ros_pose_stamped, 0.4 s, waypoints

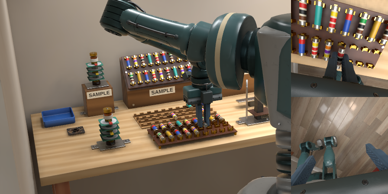R 306 -294 289, 0 0 -100, 0 -100 0, 110. L 271 391 50, 0 0 -100, 71 -71 0, 11. Base. Camera -1017 -179 648, 81 48 -34, 49 -87 -7
right_pose: {position: {x: 0.3061, y: -0.2944, z: 0.2886}, orientation: {x: -1.000, y: 0.000, z: 0.000, w: 0.000}}
right_gripper: {position: 0.1100}
left_pose: {position: {x: 0.2713, y: 0.3911, z: 0.0503}, orientation: {x: 0.924, y: 0.382, z: -0.001, w: 0.001}}
left_gripper: {position: 0.0109}
base: {forward: 0.0000, left: 0.0000, turn_left: 0.000}

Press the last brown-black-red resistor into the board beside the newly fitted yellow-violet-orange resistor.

right_pose: {position: {x: 0.3060, y: -0.2944, z: 0.2886}, orientation: {x: -1.000, y: 0.000, z: 0.000, w: 0.000}}
left_pose: {position: {x: 0.2718, y: 0.3919, z: 0.0424}, orientation: {x: 0.924, y: 0.382, z: -0.001, w: 0.001}}
left_gripper: {position: 0.0000}
